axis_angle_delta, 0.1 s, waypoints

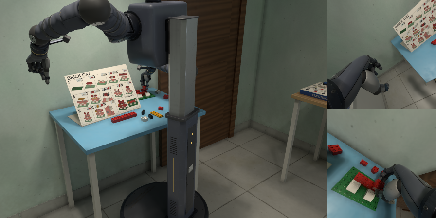R 447 -421 71, 0 0 -100, 91 -41 0, 27, tips 16 25 124, 23 67 125, 6 67 125, -10 42 56, -22 42 51. L 291 449 373, 0 0 -100, -94 34 0, 31, tips 15 -15 124, 15 -78 125, 6 -43 74, -10 -40 66, -21 -40 59. Base. Camera -778 1125 722, 52 -76 -39, -82 -57 -1

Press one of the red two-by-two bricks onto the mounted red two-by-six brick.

right position: 0.1 0.0 -0.4; rotation: -0.48 0.41 -0.78 0.4; gripper: 1.2; thumb: 0.1 1.1 -0.2; index: -0.1 -0.6 -0.1; middle: 0.0 -0.6 -0.2; ring: 0.0 -0.1 0.1; little: 0.1 -0.2 0.1
left position: -0.1 0.0 -0.1; rotation: -0.87 0.45 -0.18 0.3; gripper: 3.0; thumb: 0.0 0.0 0.0; index: 0.0 0.0 0.0; middle: 0.0 0.0 0.0; ring: 0.0 0.0 0.0; little: 0.0 0.0 0.0
base: 0.0 0.0 0.0
